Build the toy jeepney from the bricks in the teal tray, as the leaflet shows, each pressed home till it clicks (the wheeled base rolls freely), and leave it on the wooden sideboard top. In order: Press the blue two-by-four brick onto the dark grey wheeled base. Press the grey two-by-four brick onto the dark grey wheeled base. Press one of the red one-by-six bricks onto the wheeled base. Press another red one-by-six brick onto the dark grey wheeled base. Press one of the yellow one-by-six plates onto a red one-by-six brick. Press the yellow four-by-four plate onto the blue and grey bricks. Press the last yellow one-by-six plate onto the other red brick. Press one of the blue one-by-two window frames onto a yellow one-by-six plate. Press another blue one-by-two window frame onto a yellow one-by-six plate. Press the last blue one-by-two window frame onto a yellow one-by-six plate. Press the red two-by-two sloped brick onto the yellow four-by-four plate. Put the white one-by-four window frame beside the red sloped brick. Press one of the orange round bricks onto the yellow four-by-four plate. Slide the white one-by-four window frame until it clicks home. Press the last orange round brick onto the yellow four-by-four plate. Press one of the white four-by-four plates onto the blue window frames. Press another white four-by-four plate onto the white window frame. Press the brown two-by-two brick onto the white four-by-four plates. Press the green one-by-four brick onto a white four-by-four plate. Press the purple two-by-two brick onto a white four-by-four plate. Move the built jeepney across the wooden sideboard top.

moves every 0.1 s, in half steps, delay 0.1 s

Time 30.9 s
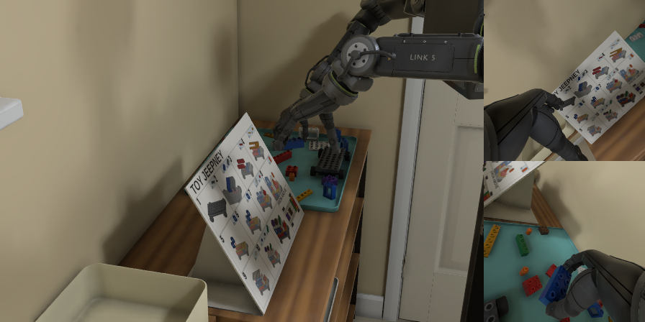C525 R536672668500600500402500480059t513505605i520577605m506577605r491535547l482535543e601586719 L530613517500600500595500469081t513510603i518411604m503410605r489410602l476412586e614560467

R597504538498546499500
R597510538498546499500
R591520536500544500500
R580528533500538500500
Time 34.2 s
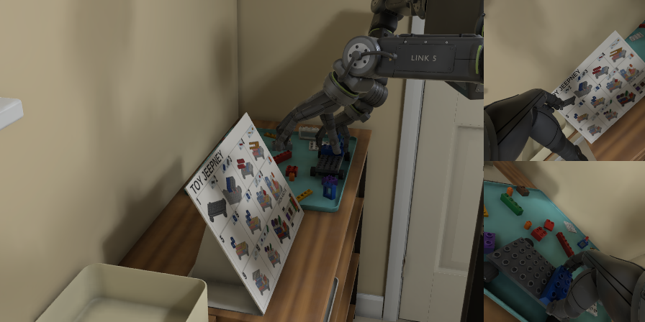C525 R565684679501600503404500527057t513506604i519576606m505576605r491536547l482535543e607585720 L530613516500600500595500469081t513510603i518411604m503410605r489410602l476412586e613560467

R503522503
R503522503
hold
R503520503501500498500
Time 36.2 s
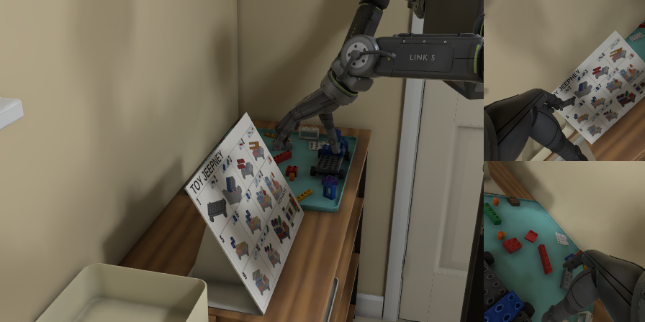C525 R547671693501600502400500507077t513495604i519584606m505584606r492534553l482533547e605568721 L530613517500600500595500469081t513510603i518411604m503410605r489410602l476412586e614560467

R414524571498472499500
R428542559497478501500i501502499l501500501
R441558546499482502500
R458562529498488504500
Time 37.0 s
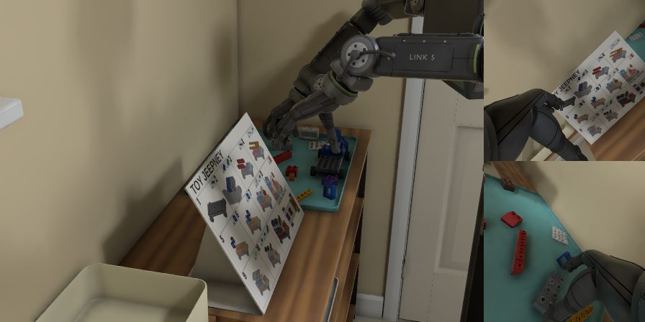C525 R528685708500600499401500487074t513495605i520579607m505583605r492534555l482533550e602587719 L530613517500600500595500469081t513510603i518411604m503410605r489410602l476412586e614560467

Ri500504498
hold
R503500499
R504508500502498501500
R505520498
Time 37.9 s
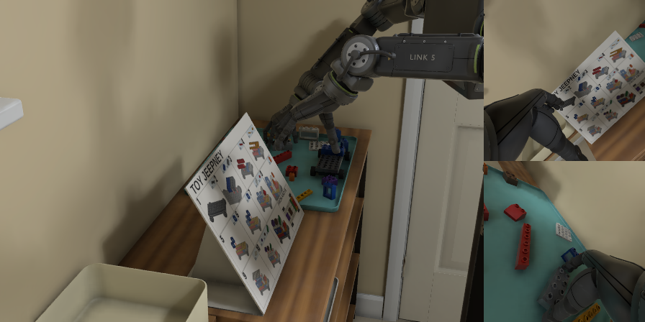C525 R528690708500600500401500486074t513495605i519580607m505583605r492534555l482533550e601591717 L530613517500600500595500469081t513510603i518411604m503410605r489410602l476412586e614560467

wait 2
Rt500501500i501505498m500499500
Rt500505500i501503498m500495500
hold
Rt500504500i500502499m500495500
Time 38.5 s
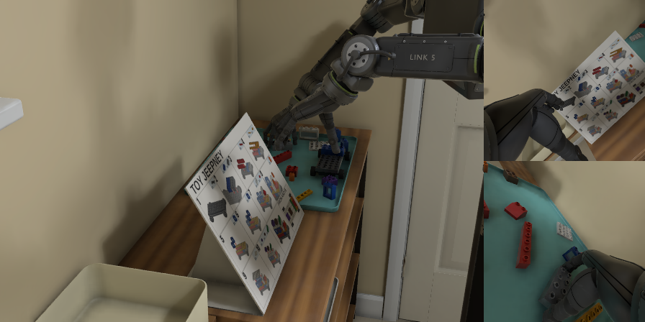C525 R528691708500600500401500486069t513498605i520580607m505580605r492534555l482533550e601592717 L530613517500600500595500469081t513510603i518411604m503410605r489410602l476412586e614560467

Rt500504500i500503498m500495500
Rt500504500i500503498m500495500
Rt500504500i500506498m500495500
Rt499502500m500499500
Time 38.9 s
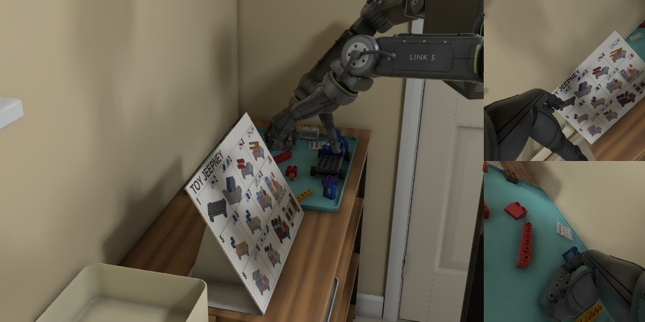C525 R528691708500600500401500486063t513502605i520579607m505576605r492534555l482533550e601592717 L530613517500600500595500469081t513510603i518411604m503410605r489410602l476412586e614560467

Rt499507500i500504499m500497499r500500499l500500498
Rt500511501i500501500m500495500r500500497l501500498
Rt500510501
R503488499t500509500i500499500m500492500l501500498
R503470499m500491499r500500498
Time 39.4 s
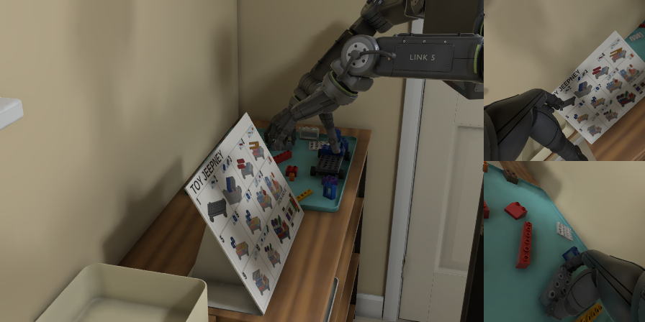C525 R528691708500600500401500486062t513505605i519582607m505577605r492534553l482533548e601592717 L530613517500600500595500469081t513510603i518411604m503410605r489410602l476412586e614560467

R516448494501504498500t500507500r500500498l500500498
R533428487501510498500r500500498l500500498
R549430479501514498500
R559444468500518500500t500509500r500500498l500500498
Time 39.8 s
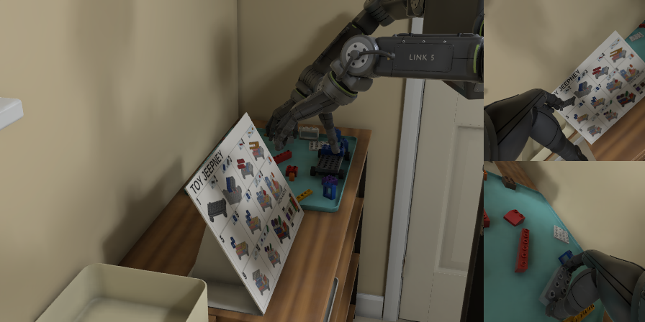C525 R531684708501600501401501489061t513504605i519580607m505576605r492534551l482533546e604586719 L530613517500600500595500469081t513510603i518411604m503410605r489410602l476412586e614560467

R568460459499520502500
R581474449497522503500
R593482446497526503500r500501498l500501499
R606494448497530501500
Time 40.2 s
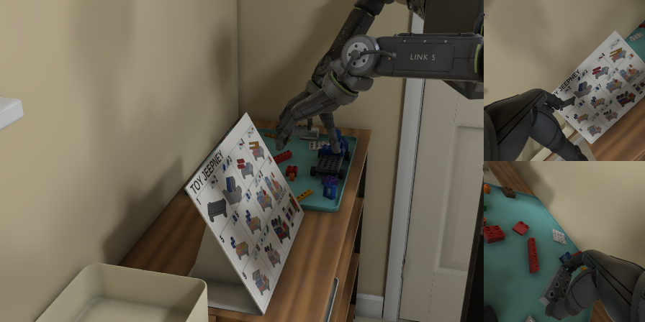C525 R542676701500600501400500501061t513504605i519580607m505576605r492534549l482533544e602570721 L530613517500600500595500469081t513510603i518411604m503410605r489410602l476412586e614560467

R609500449498532499500
R601510454498530499500
R585518460501524498500
R559526472501518498500r500501499l500501499
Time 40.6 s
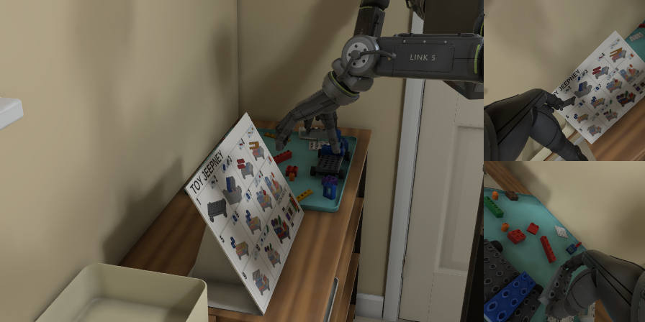C525 R560675692499600500402499519061t513504605i519580607m505576605r492535547l482534543e602567721 L530613517500600500595500469081t513510603i518411604m503410605r489410602l476412586e614560467

R535530486
R517524492
R508512497
hold
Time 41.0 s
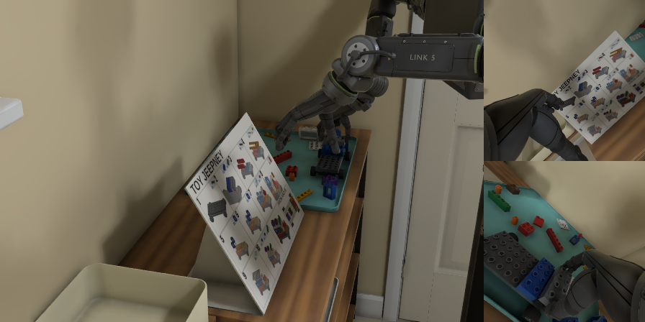C525 R567680688500600500404500527061t513504605i519580607m505576605r492535547l482535542e606575721 L530613517500600500595500469081t513510603i518411604m503410605r489410602l476412586e614560467

hold
hold
R501502498498498499500
R499506497497496501500
R500506496
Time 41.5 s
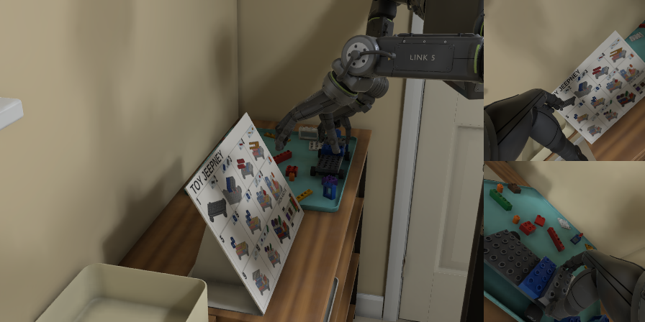C525 R567681688500600500403500526061t513504605i519580607m505576605r492535547l482535542e606575721 L530613517500600500595500469081t513510603i518411604m503410605r489410602l476412586e614560467

R502504496
R501502498500498500500
R503502499
R503504499
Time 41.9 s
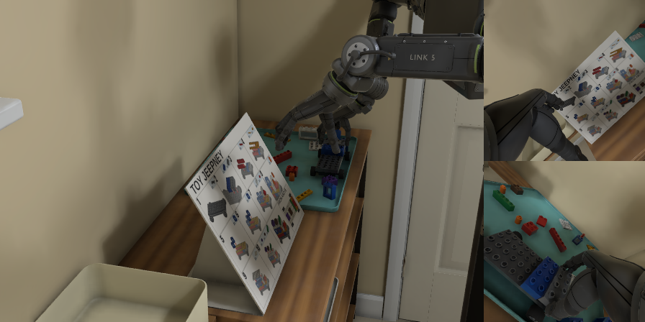C525 R567682687500600499403500524061t513504605i519580607m505576605r492535547l482535542e607576721 L530613517500600500595500469081t513510603i518411604m503410605r489410602l476412586e614560467

R503504499
R502504501
R500504500
hold
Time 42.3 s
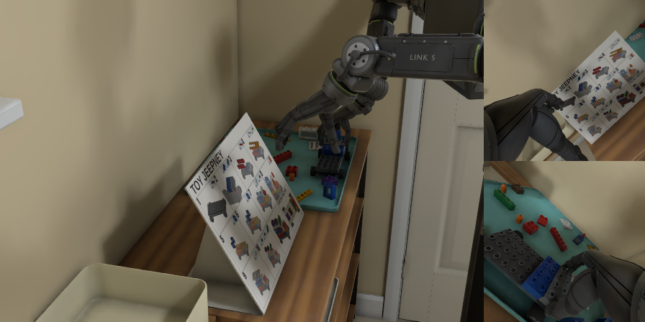C525 R567683687500600499403500524061t513504605i519580607m505576605r492535547l482535542e607577721 L530613517500600500595500469081t513510603i518411604m503410605r489410602l476412586e614560467

hold
R502502501
hold
hold
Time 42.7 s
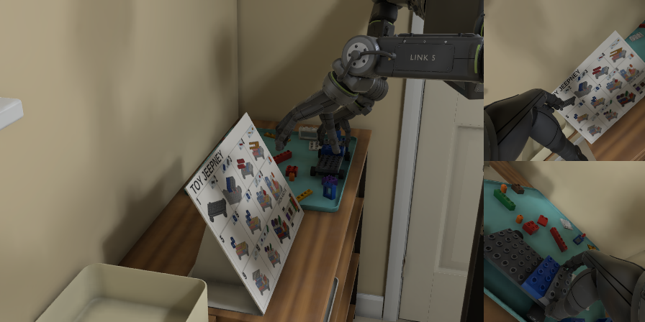C525 R567683687500600499403500524061t513504605i519580607m505576605r492535547l482535542e607577721 L530613517500600500595500469081t513510603i518411604m503410605r489410602l476412586e614560467

Rt499519499i500494501m500488499r499500501l501500501
R502504501t501533494i499486501m500481497
R502508501t502540491i499484501m500478496
R502510501t502540490i499485500m499476495r500501500
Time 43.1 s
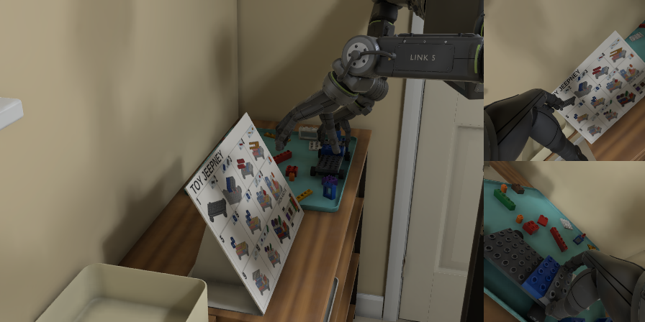C525 R567683687500600499403500524058t513505605i519576607m506575605r491535548l482535543e607577721 L530613517500600500595500469081t513510603i518411604m503410605r489410602l476412586e614560467

R501514503
R501516503r500501499l500500499
R501518503
R501520503
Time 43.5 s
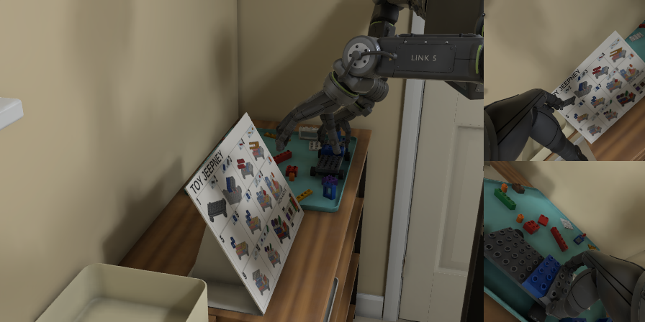C525 R567684687500600500403500524057t513506605i519576607m505575605r491536547l482535543e608578721 L530613516500600500595500469081t513510603i518411604m503410605r489410602l476412586e613560467

R501522503t503540490m500477496
R501524503
hold
R502520505
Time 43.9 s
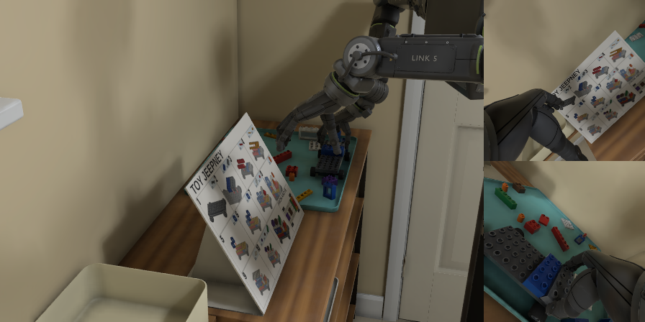C525 R567685687499600500403499524057t513505605i519576607m505575604r491536547l482535542e608580721 L531613516500600500595500469081t513510603i518411604m503410605r489410602l476412586e613560467

hold
hold
hold
hold
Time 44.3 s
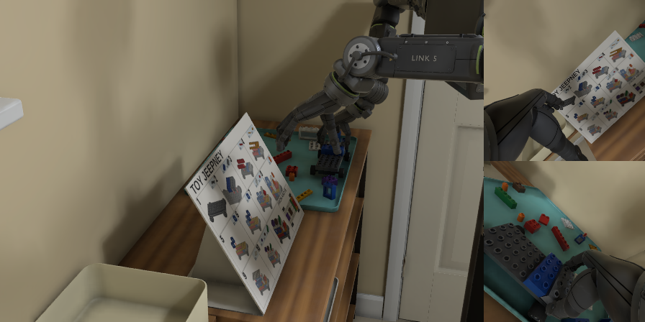C525 R567685687499600500403500524057t513505605i519576607m505575605r491536547l482535542e608580721 L531613516500600500595500469081t513510603i518411604m503410605r489410602l476412586e613560467

hold
hold
hold
hold
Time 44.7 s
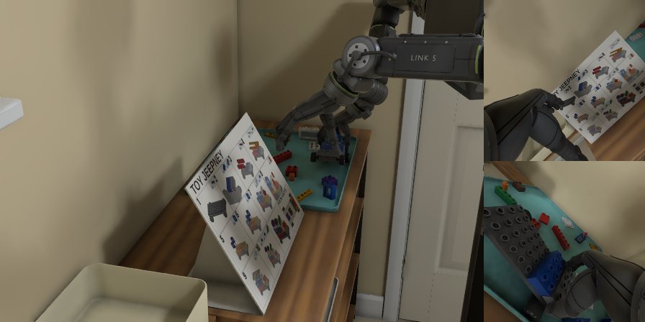C525 R567686687500600499403500524058t514505605i519576607m506575605r491536547l482535542e609581721 L530613516500600500595500469081t513510603i518411604m503410605r489410602l476412586e613560467

hold
hold
hold
R501506503
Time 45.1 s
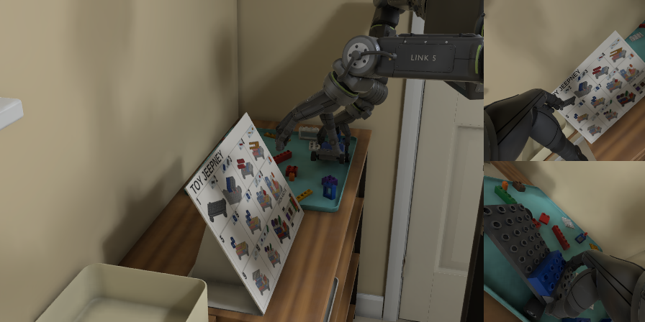C525 R567686687500600499403500524058t514505605i519576607m506575605r491536547l482535542e609581721 L530613516500600500595500469081t513510603i518411604m503410605r489410602l476412586e613560467

R501502503
R501500503
R502498501
R502498501504500500500
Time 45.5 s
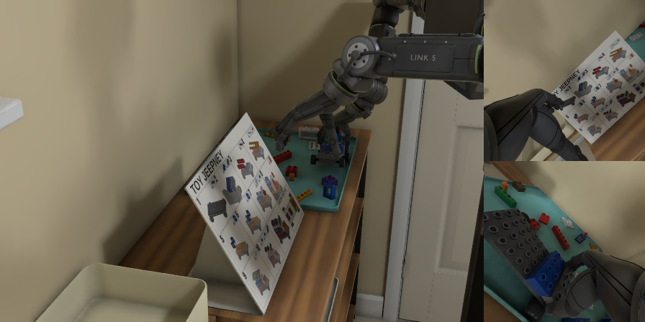C525 R567685687500600499403500524058t514505605i519576607m505575605r491536547l482535542e608580721 L530613517500600500595500469081t513510603i518411604m503410605r489410602l476412586e613560467

R502498501507500499500
R502498501514500498500
R501498498517500497500
R502498496522500495500
